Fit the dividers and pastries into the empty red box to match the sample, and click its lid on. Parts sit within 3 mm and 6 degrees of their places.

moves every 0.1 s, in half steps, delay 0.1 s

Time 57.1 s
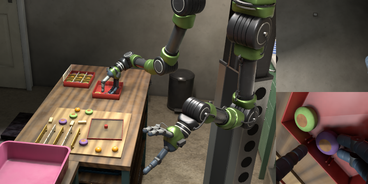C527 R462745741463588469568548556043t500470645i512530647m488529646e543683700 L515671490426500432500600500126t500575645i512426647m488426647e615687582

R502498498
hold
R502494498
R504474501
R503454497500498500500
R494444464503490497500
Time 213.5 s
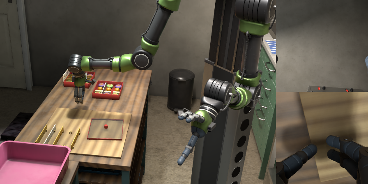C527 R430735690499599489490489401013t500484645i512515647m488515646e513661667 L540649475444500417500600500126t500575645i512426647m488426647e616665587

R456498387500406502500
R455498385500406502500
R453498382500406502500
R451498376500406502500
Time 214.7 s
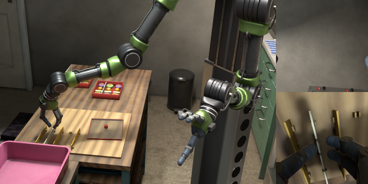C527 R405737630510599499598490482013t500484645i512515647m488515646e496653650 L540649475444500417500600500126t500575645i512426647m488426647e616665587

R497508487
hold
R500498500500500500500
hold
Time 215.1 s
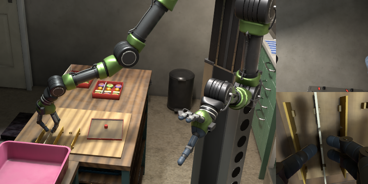C527 R403740626510600499599490489013t500484645i512515647m488515646e493651648 L540649475444500417500600500126t500575645i512426647m488426647e616665587

hold
hold
R504500501
R503504503
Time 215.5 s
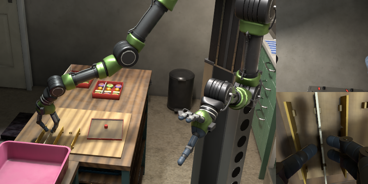C527 R403740626510600499599490489013t500484645i512515647m488515646e492650648 L540649475444500417500600500126t500575645i512426647m488426647e616665587

R503510503
R503512503
R502512500
R502512500
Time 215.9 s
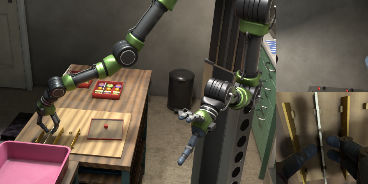C527 R403741626510600499599490489013t500484645i512515647m488515646e492650648 L540649475444500417500600500126t500575645i512426647m488426647e616665587

R502512500
R502512500
R502510500
hold
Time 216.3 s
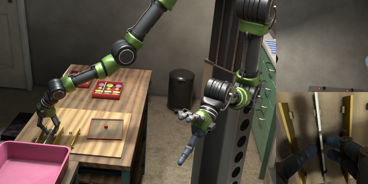C527 R403744626510599499599490489013t500484645i512515647m488515646e490649647 L540649475444500417500600500126t500575645i512426647m488426647e616665587

hold
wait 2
Rt500505500i500495500m500495500
hold
Rt500505500i500495500
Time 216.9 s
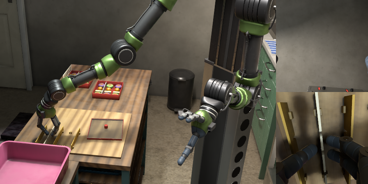C527 R403745626510600499599490489012t500485645i512514647m488514646e489648647 L540649475444500417500600500126t500575645i512426647m488426647e616665587

Rt500505500i500495500m500495500
Rt500505500i500495500m500495500
Rt500505500i500495500m500495500
Rt500502499i500498499m500499499
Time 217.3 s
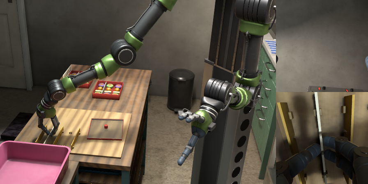C527 R403745626510600499599490489001t500491646i512508647m488509647e489648647 L540649475444500417500600500126t500575645i512426647m488426647e616665587

Rt500506496i500495497m500496497
Rt500510495i500492496m500493496
Rt500510495i500492496m500492496
R502486500m500492497
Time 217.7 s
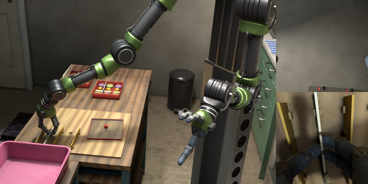C527 R403745626510600499599490489000t500492645i512508647m488508646e489648647 L540649475444500417500600500126t500575645i512426647m488426647e616665587

R502464500
R509442514500506500500
R522428540500520500500
R540436575498538500500
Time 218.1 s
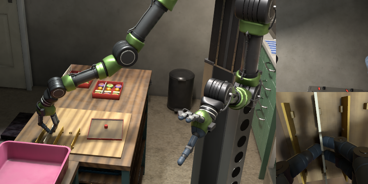C527 R403740626510600499599490489000t500492645i512507646m488508646e493651648 L540649475444500417500600500126t500575645i512426647m488426647e616665587

R557454608498556500500
R568474631498572500500
R572488640500584500500
R572496640500592500500
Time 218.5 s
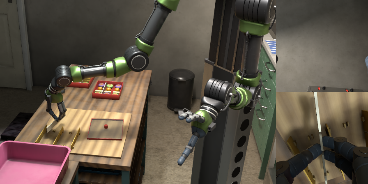C527 R412731642509599495592490461000t500492645i512507646m488508646e506659656 L540649475444499417500600500126t500575645i512426647m488426647e616665587

R569500635500598500500
R567500628500600500500
R564500623500600500500
R562500621502598500500
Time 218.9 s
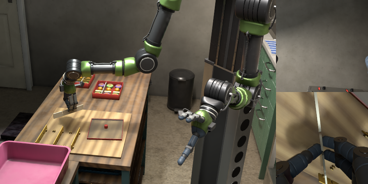C527 R424731664504599490558489419000t500492645i512507646m488508646e517663662 L540649475444499417500600500126t500575645i512426647m488426647e616665587

R561500619502598500500
R561500617502598500500
R562500615502600500500
R562500615502600500500
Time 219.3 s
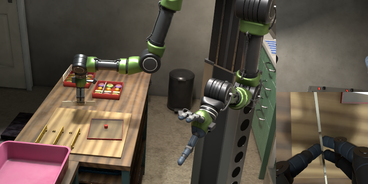C527 R434731684497599489504489401000t500492645i512507646m488508646e522664665 L540649475444500417500600500126t500575645i512426647m488426647e616665587

R562498615502598500500
R561498617502598498500
R563498619502598498500
R564500623502598498500
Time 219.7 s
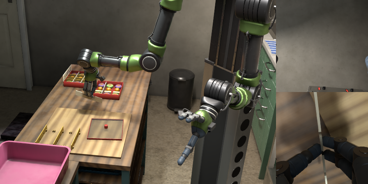C527 R444731704491599493449489415000t500492645i512507646m488508646e523664669 L540649475444500417500600500126t500575645i512426647m488426647e616665587

R567500628502598500500
R568498631502596500500
R572500634502592498500
R569502629502582498500
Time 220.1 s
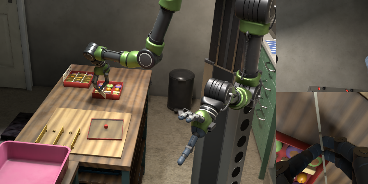C527 R455731725488599499410489457000t500492645i512507646m488508646e521663676 L540649475444500417500600500126t500575645i512426647m488426647e616665587

R563506617502568498500
R553508598502552498500
R540514575502536500500
R528516549500524500500
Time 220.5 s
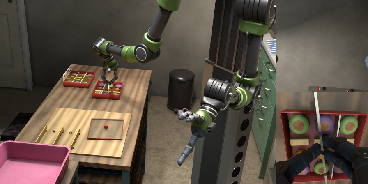C527 R466732746490599505401490499000t500492645i512507646m488508646e517660686 L540649475444499417500600500126t500575645i512426647m488426647e616665587

R517512524
hold
hold
hold
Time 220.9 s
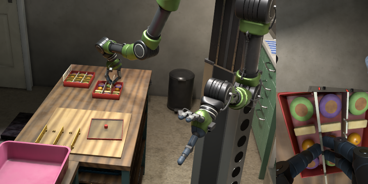C527 R469735752491599506401490509000t500492645i512507646m488508646e516658691 L540649475444499417500600500126t500575645i512426647m488426647e616665587

R502506498502502500500
R502512500
R502516500
R502514500
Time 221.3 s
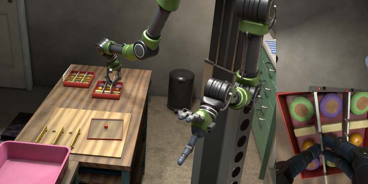C527 R470736752491599507401490510000t500492645i512507646m488508646e516658691 L540649475444499417500600500126t500575645i512426647m488426647e616665587

R503512497
R501510496
R501508496
R503510497498500500500
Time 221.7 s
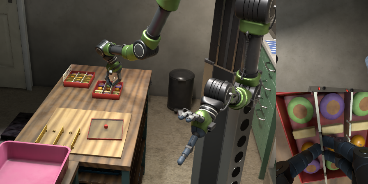C527 R469739752491599507401490510000t500492645i512507646m488508646e516658691 L540649475444499417500600500126t500575645i512426647m488426647e616665587

R504508501496500501500
R503506503494500501500
R502504502492500500500
R502502502494500501500
